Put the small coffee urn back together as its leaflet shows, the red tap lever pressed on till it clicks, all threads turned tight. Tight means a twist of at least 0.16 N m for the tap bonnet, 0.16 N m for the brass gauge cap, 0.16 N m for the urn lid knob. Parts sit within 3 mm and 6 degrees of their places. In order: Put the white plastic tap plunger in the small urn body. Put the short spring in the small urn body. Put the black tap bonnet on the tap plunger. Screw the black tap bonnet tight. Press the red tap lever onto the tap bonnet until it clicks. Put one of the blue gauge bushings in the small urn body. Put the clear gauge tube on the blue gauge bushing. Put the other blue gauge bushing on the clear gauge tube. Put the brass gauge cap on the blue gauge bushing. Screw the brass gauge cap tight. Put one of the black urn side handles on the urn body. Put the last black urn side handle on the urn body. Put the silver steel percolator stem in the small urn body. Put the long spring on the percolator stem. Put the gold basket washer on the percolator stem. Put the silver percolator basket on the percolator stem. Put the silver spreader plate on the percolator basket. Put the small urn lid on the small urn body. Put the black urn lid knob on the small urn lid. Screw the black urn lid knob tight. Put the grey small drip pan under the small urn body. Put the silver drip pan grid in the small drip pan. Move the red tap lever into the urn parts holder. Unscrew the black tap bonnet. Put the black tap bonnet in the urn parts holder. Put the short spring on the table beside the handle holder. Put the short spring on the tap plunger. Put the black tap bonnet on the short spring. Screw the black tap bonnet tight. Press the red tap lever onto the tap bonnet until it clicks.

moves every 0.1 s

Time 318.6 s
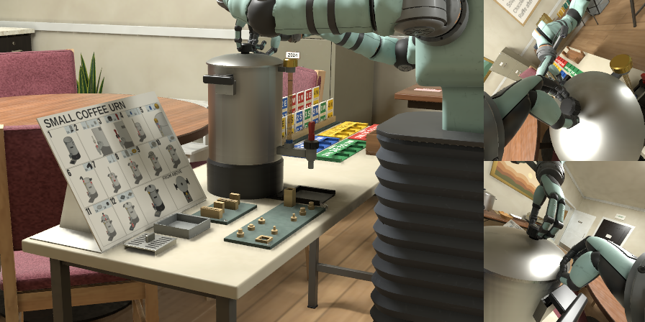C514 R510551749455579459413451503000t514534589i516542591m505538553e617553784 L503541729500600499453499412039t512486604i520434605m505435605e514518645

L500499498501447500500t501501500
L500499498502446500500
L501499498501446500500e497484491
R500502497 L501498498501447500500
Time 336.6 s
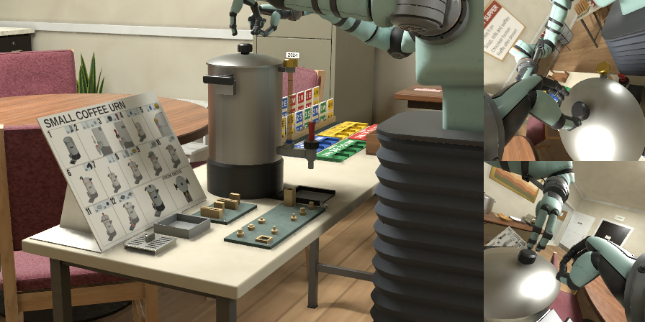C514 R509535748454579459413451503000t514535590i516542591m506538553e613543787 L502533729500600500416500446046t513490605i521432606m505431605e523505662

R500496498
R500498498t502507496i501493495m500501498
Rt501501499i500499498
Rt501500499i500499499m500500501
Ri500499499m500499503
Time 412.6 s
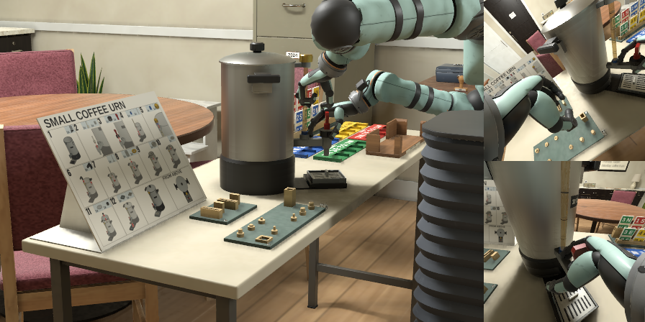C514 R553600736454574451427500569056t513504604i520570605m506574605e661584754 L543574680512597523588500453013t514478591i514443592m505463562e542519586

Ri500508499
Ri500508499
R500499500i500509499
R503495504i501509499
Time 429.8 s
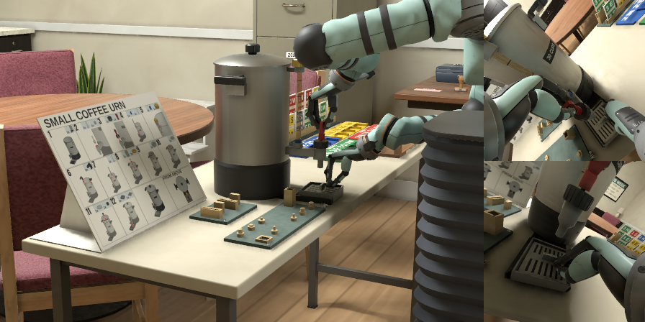C514 R557628713464592485427482566000t512536601i521540605m504540602e656588739 L550588709500600500587500450006t513472604i520453606m505454605e537533631

Ri500501500 Lt499500500i500501500m501500500
R502507499 Lt501485494i498507496m500506496
Lt504471486i496514493m499512492
Ri501501500 Lt506465479i496518490m498517489
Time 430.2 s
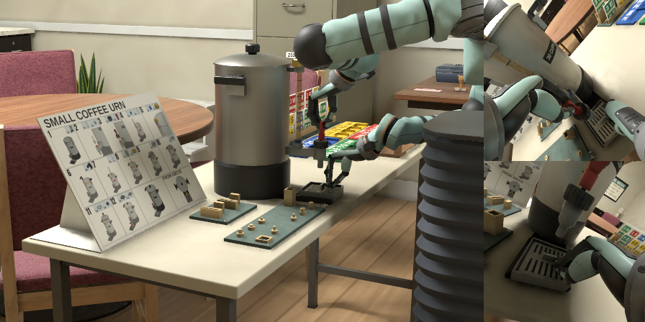C514 R557628713465592485427482566000t512535601i521539605m504540602e656588739 L550588709500600500587500450002t513469603i518454605m506455604e537533631

hold
Lt505467481i498519491m497517490
Li497519490
hold
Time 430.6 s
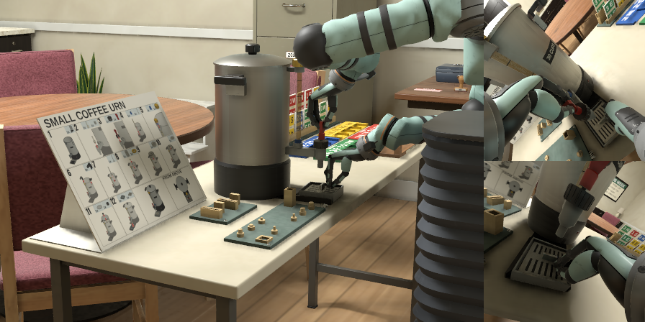C514 R557628713465592485427482566000t512535601i521539604m504540602e656588739 L550588709500600500587500450002t513469603i520455605m506455605e537533631

hold
Rt501508497i499498499m500499501
R502507500t503521490i497492496m500492497
Rt505530483i495487493m499487493 L501497500t505467480i495517491m498517489
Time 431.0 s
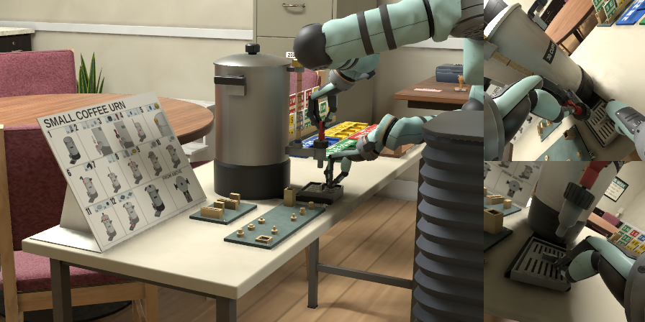C514 R557628713465592485427482566000t514539601i521537604m505538601e656588739 L550588709500600500587500450002t513469603i521455605m506455605e537533631

Ri495489494 L501495500
Rm497490495 L500494500
R502506499t504526484i495485492m498489495
Ri496483491
R502507499t504527484i495483491
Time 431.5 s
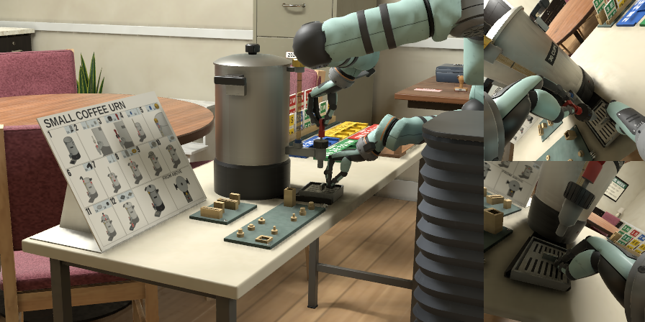C514 R557628713465592485427482566000t513541601i519540605m505538601e656588739 L550587709500600500587500450002t513469603i521455605m505455605e537533631

Rt503524485i496486493m498490496 L501497500
Rt502516490i497490495m499493498 L501495500
Rt501506496i499494498m499501504 L500494500
Rt500499499i501498499m499505505 L500494500
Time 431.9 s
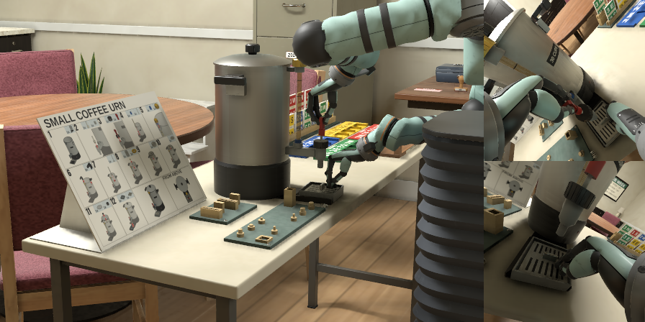C514 R557628713464592485427482566000t512544600i519540605m504532598e656588739 L550586709500600500587500450002t513469603i521455605m505455605e537532631

Rt499492501i503501500m499508507 L501495500
Ri501502501 L501497500
Ri501502501 L501497500
L501496500
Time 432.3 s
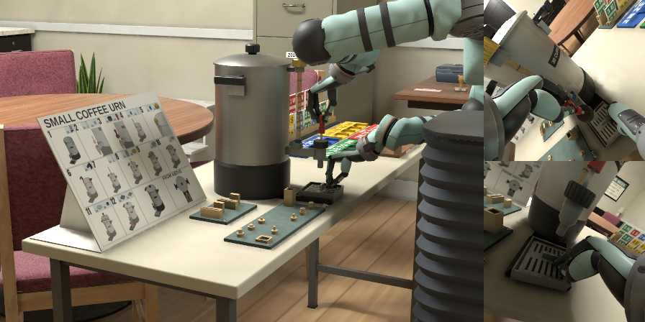C514 R557628713465592485427483566000t513540599i522541605m504532598e656588739 L550585709500600500587500450002t513469603i521455605m505455605e537531631

Rt499495502m498509508 L500496500
L501495500
L501494500
Rt499496501 L501493500
Rt500506497i498495498m498505505
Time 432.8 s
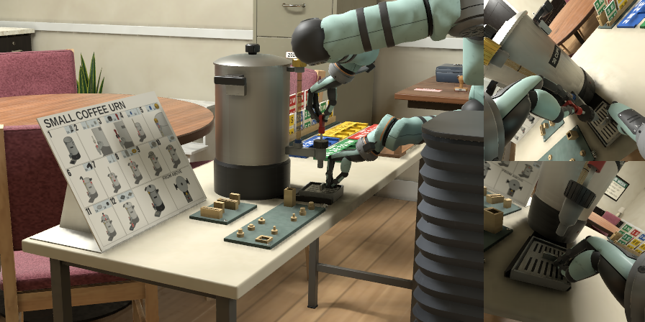C514 R557628713465592485427483566000t513540600i522541605m505531598e656588739 L549584709500600500587500450002t513469603i521455605m505455605e537531631

Rt502518491i495488495m498499502 L501498500
Rt504525486i494485493m497497500
R503506499500500500500t504522487i495485492m498496499
Rt505523486i497484491m499498500 L501498500
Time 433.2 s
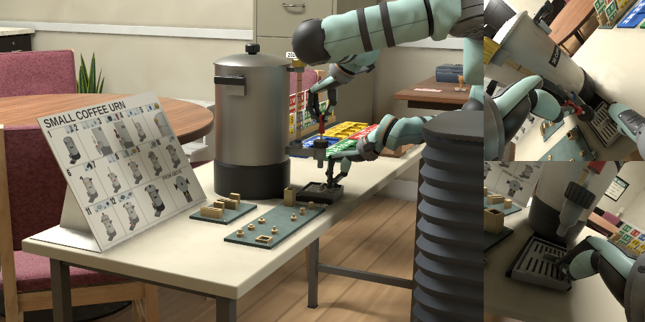C514 R557628713465592485427483566000t512544599i518540605m503530597e656588739 L550584709500600500587500450002t513469603i521455605m505455605e537531631

R502507500
Ri496485492m500497500
Rt504519488i497487494m500499501
Rt503512494i498491496m500502502 L501496500
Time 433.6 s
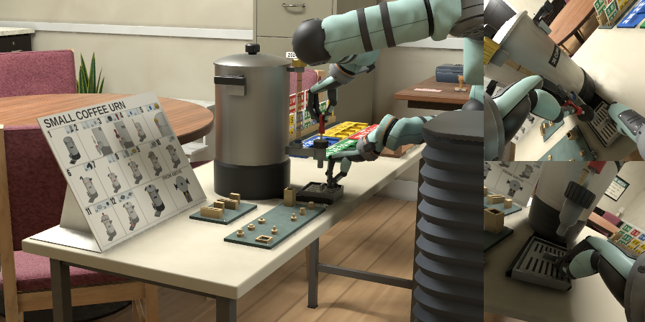C514 R557628713465592485427483566000t512545599i518539605m504531597e656588739 L550584709500600500587500450002t513469603i521455605m505455605e537531631

Rt503505499i500494498m499505504 L501495500
Rt503498501i503497499m500509505 L500494500
Rt502492503i506502501m500512507 L501492500
Rt502501499i500497499m498506505
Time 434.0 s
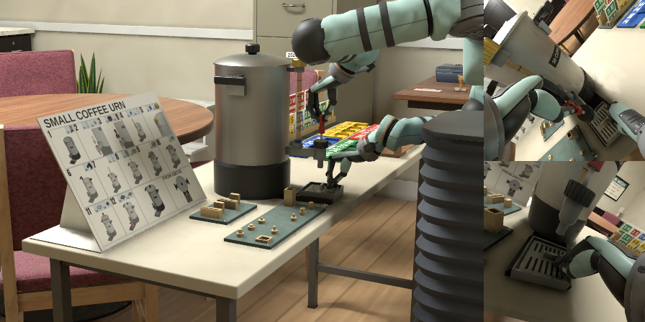C514 R557629713465592485427483566000t513544600i522540605m504532596e656588739 L550584709500600500587500450002t513469603i521455605m505454605e537531631

Rt503513492i495490495m498500502
Rt505521486i494486493m498497500
Ri494486493
Rt504519487i495485492m500498501
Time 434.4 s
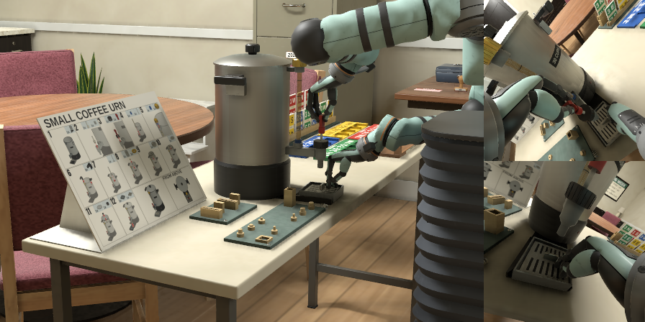C514 R557628712465592485427483566000t513547599i519540605m503530596e656588739 L549584709500600500587500450002t513469603i521455605m505454605e537531631

L501492501
Rt504519487i496484491
Ri495485491m500498501 L502491500
L501497499
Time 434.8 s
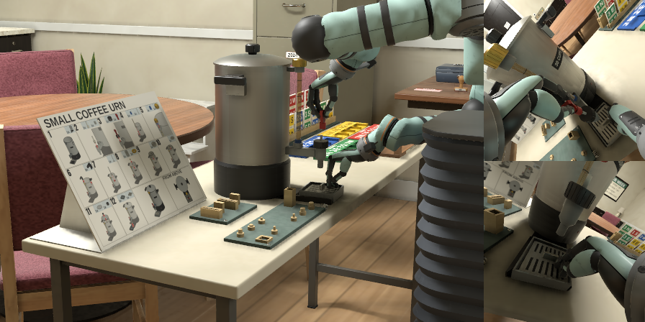C514 R557628713465592485427483566000t513548598i519538604m504530596e656588739 L550582709500600500587500450002t513469603i521455605m505455605e536529631

Rt503513493i497488494m500501502
Rt502506498i499494497m500504504
Rt500499502i501498498m500508505
Rt499491505i502502500m500511507
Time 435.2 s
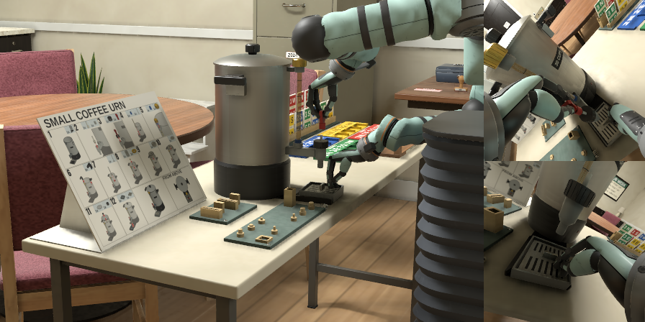C514 R557629713465592485427483566000t513548600i521537603m505531596e656588739 L550582709500600500587500450002t513469603i521455605m505455605e536529631

Rt499488506i501504500m499511507
Rt500493503i500502500m499509507
Rt501506496i497494497m499503504
R500507500t503517487i495487494m499497500 L499499500
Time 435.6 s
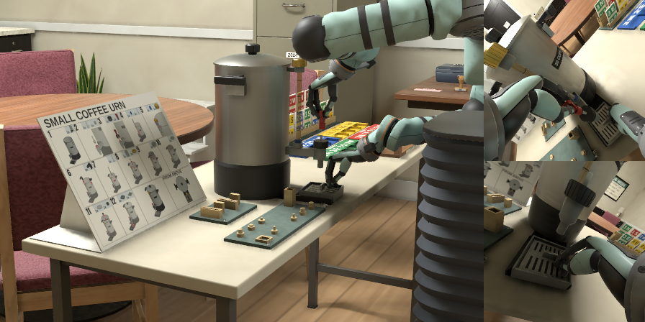C514 R557629713465592485427483566000t513549599i521539602m505531596e656588739 L550582709500600500587500450002t513469603i521455605m505455605e536529631

Rt503518485i495487494m498496500
Rt503515489 L500499500
Rt504511491i496486494m500497501
R503507501m500498501
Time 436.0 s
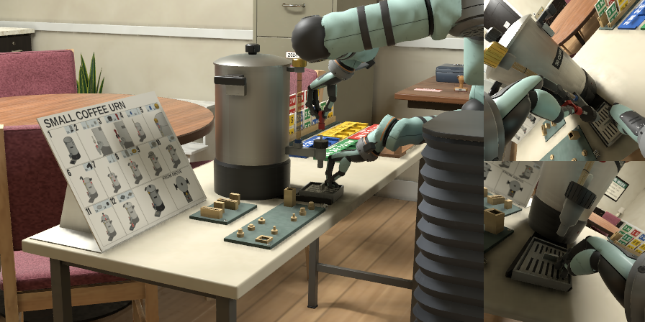C514 R557628713465592485427483566000t513553596i518537603m504529596e656588739 L549582709500600500587500450002t513469603i521455605m505455605e536529631

R503506500t504512491
Ri496488493 Le502510498
Rt503510493i497489493m499501501 L501499500e508532494
Rt501504499i498492495m500504503 Le515548493
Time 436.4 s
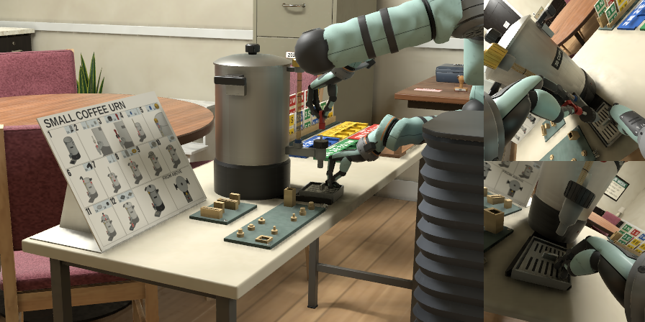C514 R557628713465592485427483566000t513553596i518538603m503528596e656588739 L550582710500600500587500450002t513469603i521455605m505455605e538536630

Rt500498503i500496496m500507505 Le521553495
Rt499491507i503499498m500510506 Le527553498
Rt499484508i505503499m500514507 L501499501e533552501
Le538549505
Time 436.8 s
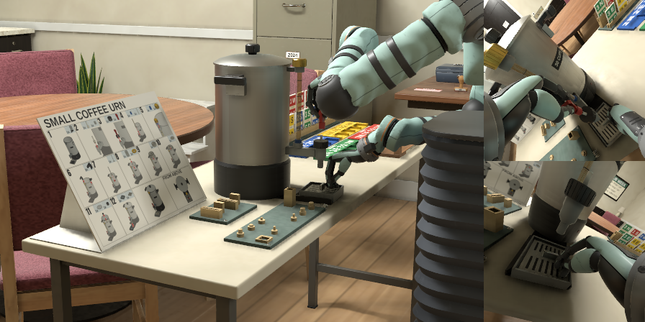C514 R557629713465592485427483566000t513551600i521538601m505531595e656588739 L550582710501600500587499450002t513469603i521455605m505455605e549558629

R501505500t499490504i501502500m498510507 Le536540507
R500506500t500503497i498495498m498503504 L500500499
Rt502514489i496489496m498498502
Rt503516487i496489496m498497501
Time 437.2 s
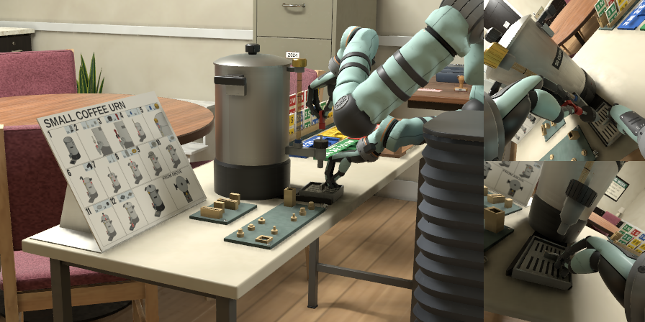C514 R557629712465592485427483566000t512555596i518537601m504530595e656588739 L549582709500600500587500450002t513469603i521455605m505455605e558568630

Rt503512489i496489495
R503508501t504510492i498488494m499499501
R506502503 L500499493
R509493505t504510492i497489495m500499502 L499498481
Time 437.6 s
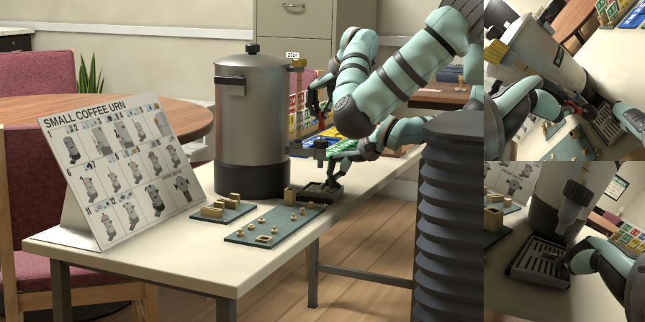C514 R558628713465593485427484566000t513555595i518536602m503529596e656588739 L549582707500600500587500450002t513469603i521455605m505455605e558569629

R509484509501498501500i497490495 L496502473
R507476514503495503500 L492510470
R506475519504492505500t502507495i498491494m499500499e508491531 L489516470500499500500
R504476524505489507500t501501501i498495497m499503501e508486540 L488518470
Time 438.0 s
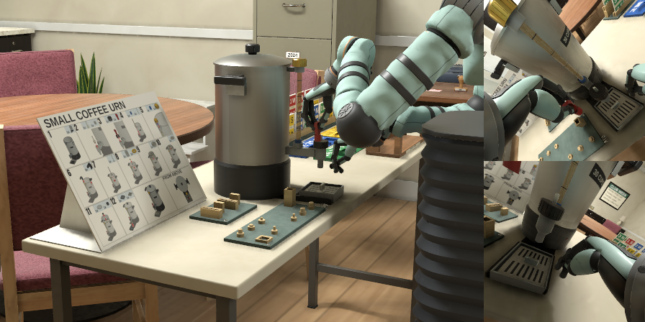C514 R561619721462591486422476558000t513554595i518536602m503529597e661587748 L545588694500600500587500451002t513469603i521455605m505455605e558570615

R502477527506488508500t499495505i501498498m499506503e508482543 L488519470
R502477528507488509500t498488508i503502499m500510505 L488518470
R502477528507487509500t497483508i504504500m499512506 L487518470
R502476528506487508500t498484507 L487518470500499500500
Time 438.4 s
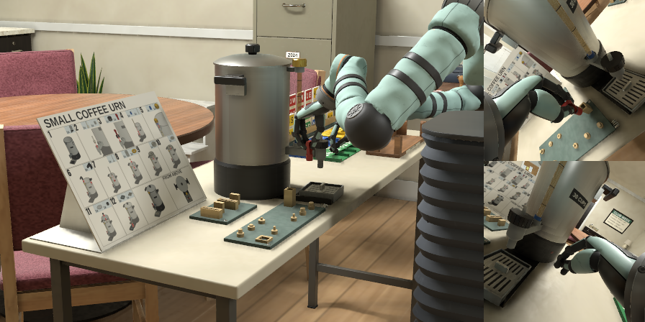C514 R561609733453587487417461538000t512547602i521538601m503537601e665578766 L539596681500600500587500451002t513469603i521455605m505455605e560567597

R502479525505488507500m500505502 L488518470
R501483521505490506500 L488518470
R501488513503494504500 L487518470
R501494505501498502500 L487518469
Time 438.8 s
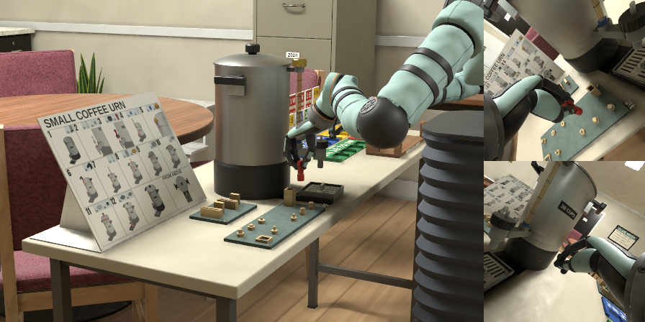C514 R561602741448584486416453526000t513545603i522540602m504538601e668568777 L533605667500600500587500451002t513469603i521455605m505455605e564563583

Ri501501500 L488518469500499500500
Rt497492502 L488518470
L488517470
L488517470e506486482
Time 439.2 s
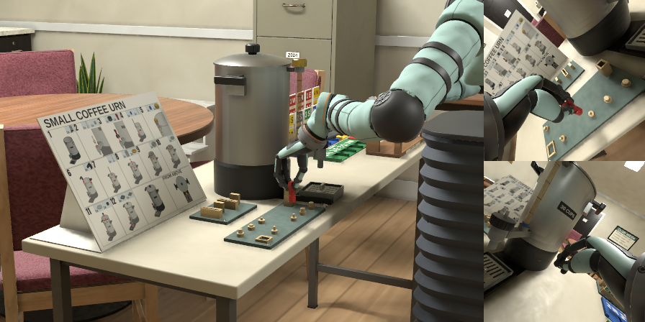C514 R561602741448584486416452526000t513545603i522540602m504538601e668568777 L527614654500600500588500452002t513469603i521455605m505455605e568558573

L489516472e505488485
L491514476500499501500e505492489
L494509484e503495494
Rt496492502i502501500 Le501498498
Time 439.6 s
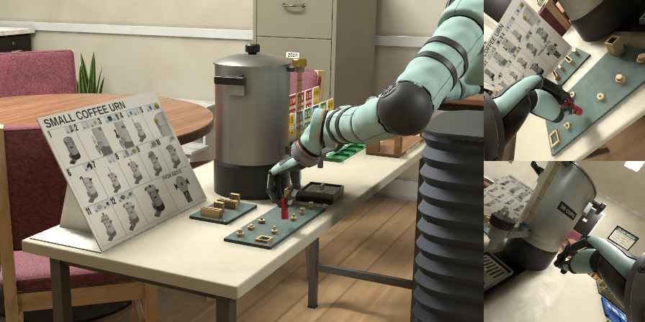C514 R561602741448584486416452526000t513545603i522540602m504538601e668568777 L523619645500600500588500453002t513469603i521455605m505455605e570554567

Rm500502501 L500499499
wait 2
Ri502501501
Rm501502501
L502498501
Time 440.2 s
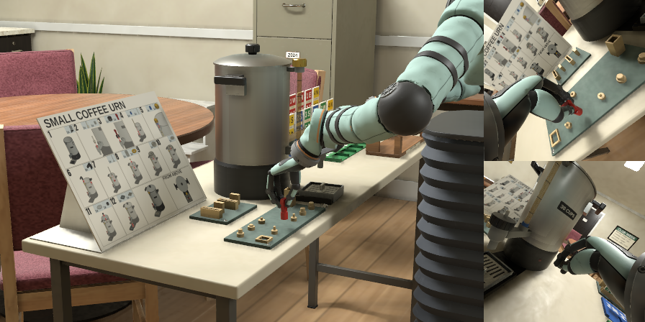C514 R561603741448584486416452526000t514545602i522540602m504538601e668568777 L523619645500600500588500453002t513469603i521455605m505455605e570554567

hold
hold
Rt495492502i502501500 L501500500
L501505499502500501500
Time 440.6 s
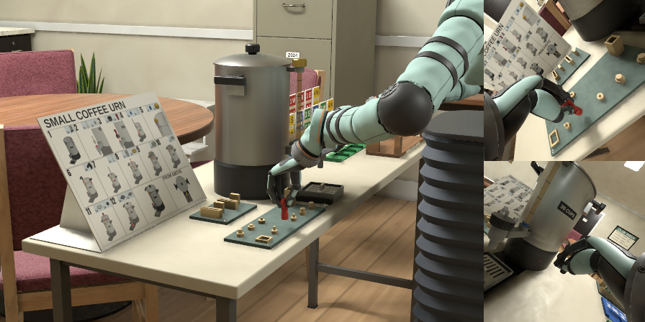C514 R561603741448584486416452526000t514544602i522540602m504538600e668568777 L523620645499600501588501453002t513469603i521455605m505455605e570554567

Rt494492503m500503502 L502509498503500502500
Ri503501501 L502509498502500501500
Rm499503502 L501506500
Rt494491502 L501503500
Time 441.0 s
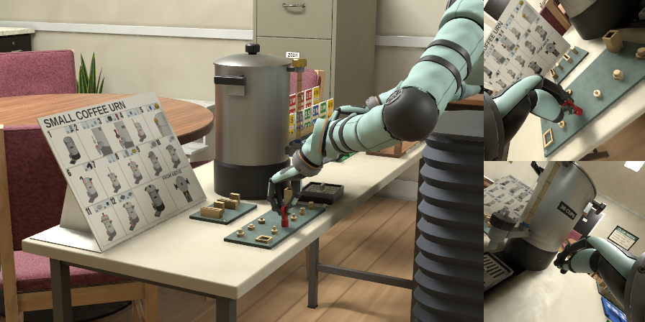C514 R561603741448584486416452526000t513544603i522541602m504538600e668568777 L523624645498600503588503453002t513469603i521455605m505455605e572556567

Ri503501500
Rt495492502m500504502
Ri502500500
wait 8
Rm499504503
hold
hold
hold
Ri501499500
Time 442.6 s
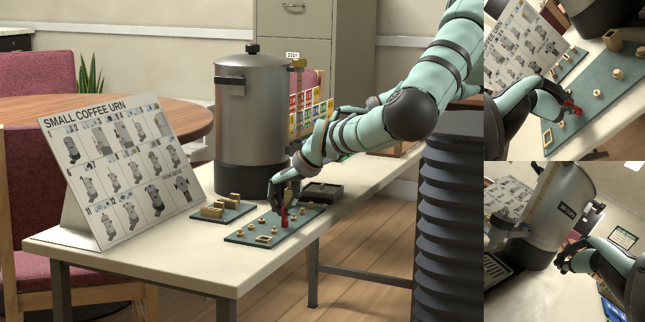C514 R561603741448584486416452526000t513543603i523542603m504537600e668568777 L523624645498600503588503453002t513469603i521455605m505455605e572556567

Li495518491m499517490
Rm499504502
Rt496492502
hold
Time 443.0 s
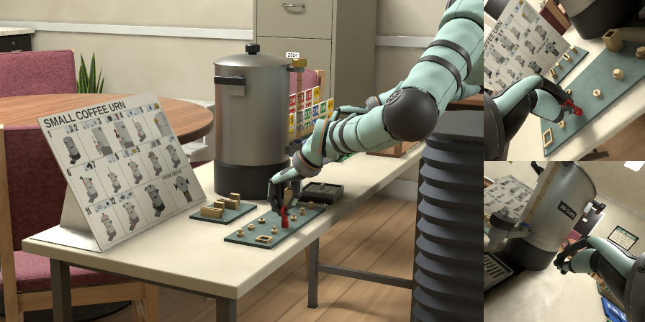C514 R561603741448584486416452526000t512543604i523541603m503537600e668568777 L523624645498600503588503453002t513468603i520454605m505454605e572556567

Ri501500499 Lt505468481i496520490m499518489
hold
Rt496494501
Ri501499500
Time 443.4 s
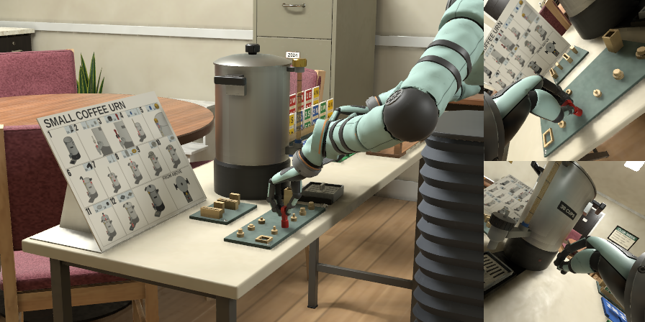C514 R561603741448584486416452526000t512543604i523541602m503538600e668568777 L523624645498600503588503453001t513468603i519454605m505455605e572556567

hold
Le506506500
L501498501e515516502
Le521523504
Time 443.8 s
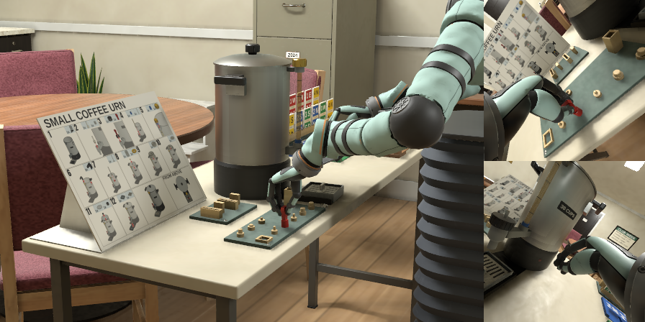C514 R561603741448584486416452526000t512542603i522541602m503538600e668568777 L523624645498600503588503453001t513468603i519454605m505455605e575560568

Le524525506
L501499499e521520507
L501499499e511510504
hold
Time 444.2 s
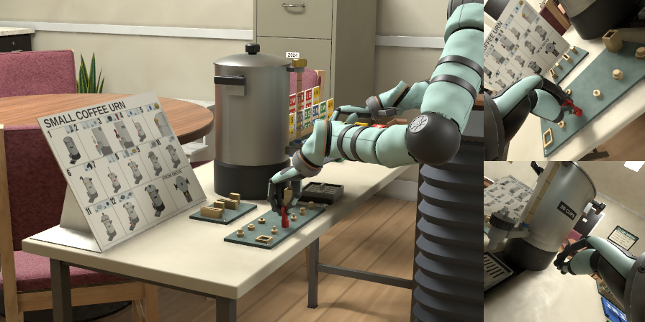C514 R561603741448584486416452526000t512542603i522541602m503538600e668568777 L523624645498600503588503453001t513468603i519454606m505455605e583567570

Ri500499500
hold
Lt504469483i497519490m499516490
Lt501484494i499510496m500508496
Lt500501500i501500500m499500500
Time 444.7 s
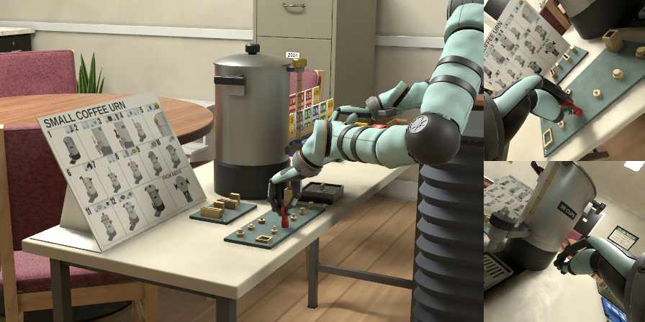C514 R561603741448584486416452526000t512542603i522540603m503538600e668568777 L523624645498600503588503453002t513469603i519454605m505455605e583568570

Li500499500m500499500
Lt500501500i500498500m499499500
Lt500501500i499498500m500498500
Lt500502500i500497500m499497500
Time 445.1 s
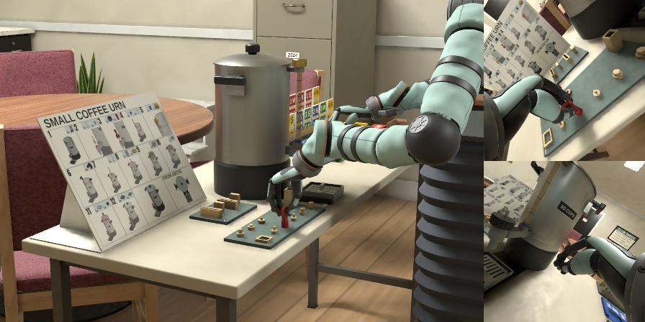C514 R561603741448584486416452526000t512542603i522540603m503538600e668568777 L523624645498600503588503453007t513471604i520452606m504452606e583568570

Lt500509500i499490500m500490500
Lt500508501i500491500
Ri500500499 Lt500505501m501493500
Li501498500
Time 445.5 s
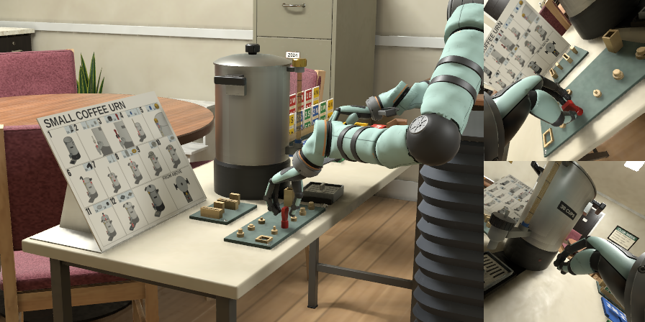C514 R561603741448584486416452526000t512542603i522540602m503538600e668568777 L523624645498600503588503453023t512479604i519443606m505443606e583568570

hold
Rt497494502
L501490500
L501476501500501500500m500501500
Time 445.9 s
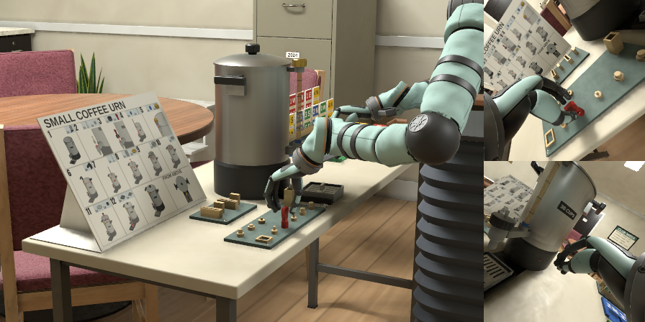C514 R561603741448584486416452526000t512542604i522541602m503538600e668568777 L523621645498600503588503453024t512479605i520443606m505442606e583567570

Rm499504502 L506468510500507500500t500505500i500495500m500495500
L513466525500517500500t500511500i500489500m500490500
L517467536499525500500t500513500i500488500m500488500
L520469541499528500500t500509500
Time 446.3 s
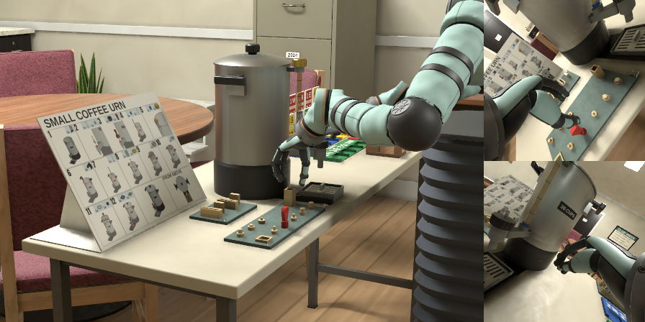C514 R561603741448584486416452526000t512542604i522541602m503538601e668568777 L529607657498600503571503430044t512489605i520432606m505432606e574561570

L521470543500529500500
Rm499503502 L521470544500530499500
Ri500499500 L521472543500531499500
L520475543500532499500
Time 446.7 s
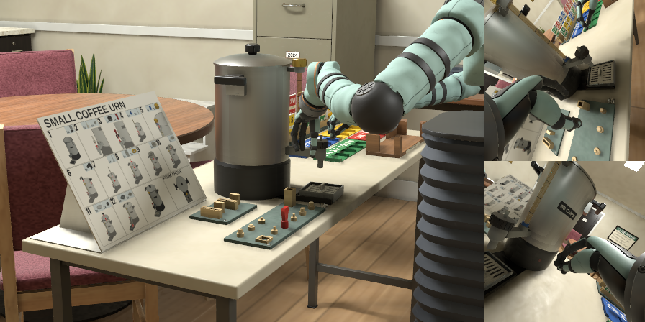C514 R561603741448584486416452526000t512542604i522541602m503539601e668568777 L538595676500600502533502406049t512492605i520430606m505430606e560555579

L518479542499532500500
L517483540499532500500e475495540
L515487538500532499500e480498542
L514491536500532499500
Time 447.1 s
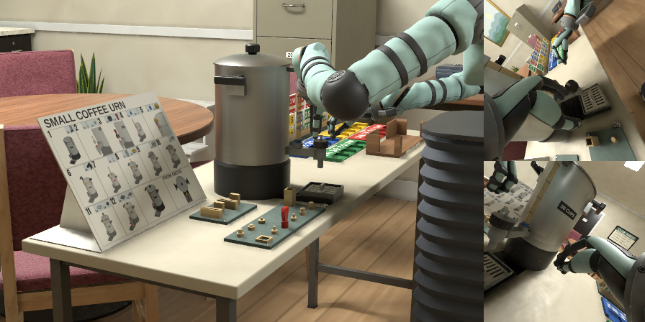C514 R561603741448584486416452526000t512542604i522540602m503539601e668568777 L545589693500600500484500401049t512492605i520430606m505430606e549553596

L512496535500532500500
L511499533500532500500
L509501528500528500500
L507502522500523501500
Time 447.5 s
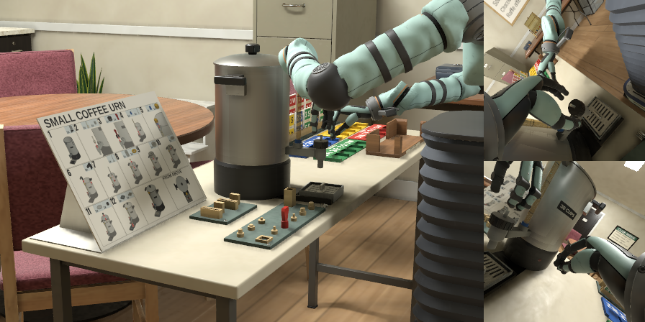C514 R561603741448584486416452526000t512542604i522540602m503539601e668568777 L549590707500600499442500418049t512492605i520430606m505430606e544551616

Ri499499499 L505501513501515501500
L502499505
hold
L500498498500500500500
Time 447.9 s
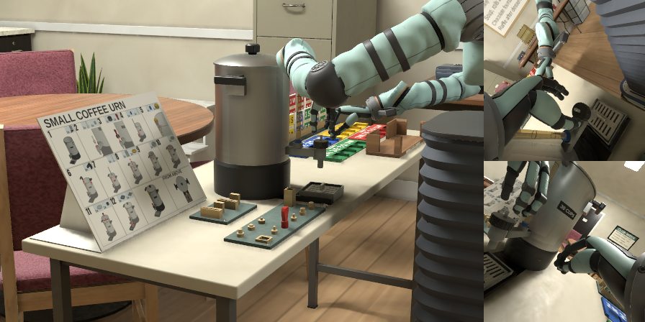C514 R561603741448584486416452526000t512542604i522540602m503539601e669568777 L550590710500600500435500424049t512492605i520430606m505430606e544551622

Rt498494501i500499500
hold
L501505499
L500515498
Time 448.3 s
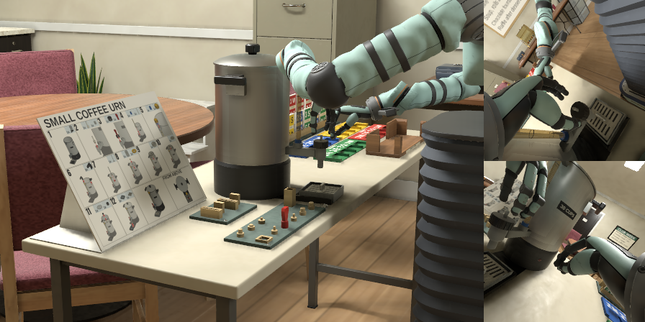C514 R561603741448584486416452526000t512542603i522540602m503539601e668568777 L550592709500600500435500424049t512492605i520430606m505430606e544552622

Rm499503502 L500520498
L501519499
L501513499
L501505499
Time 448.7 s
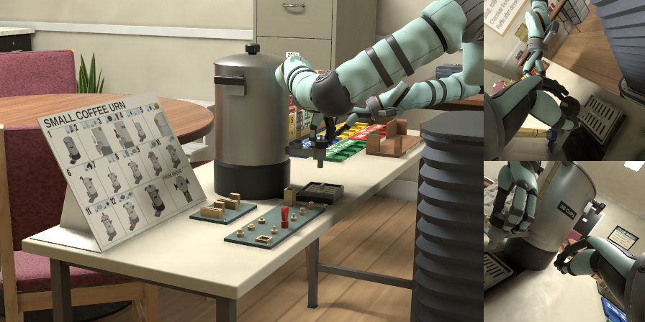C514 R561603741448584486416452526000t512542603i522540602m503539601e668568777 L549599709500600500435500424049t512492605i520430606m505430606e546556622

hold
Lm500501500
Lt500495500i500504500m500505500
hold
Ri499499500 Li500504500m500505500
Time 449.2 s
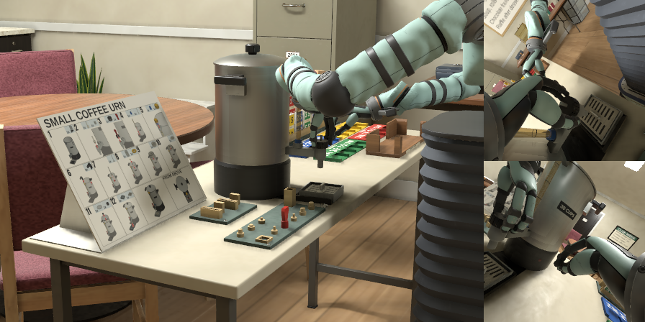C514 R561603741448584486416452526000t512542603i522540602m503539601e668568777 L549600709500600500435500424042t512488605i520433606m505434606e547556622

Lt500496500i500505500m500506500
Lt500496500i500505500m500506500
Lt500496500i500506500m500506500
Lt500495500i500506500m500501500
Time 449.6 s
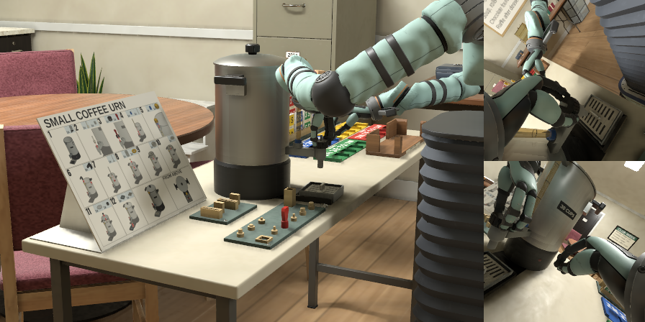C514 R561603741448584486416452526000t512542603i521540602m503539601e668568777 L550600709500600500435500424032t513484605i520439606m505439606e547556622

Lt500495499i500507499
Lt501491498m500506498
Ri500500499m499503501 Lt502478493i498511496m500513495
Lt503472491i498514496m500516494
Li498514496
Rt499494501 Lt503473491i498515496
Rm498503502
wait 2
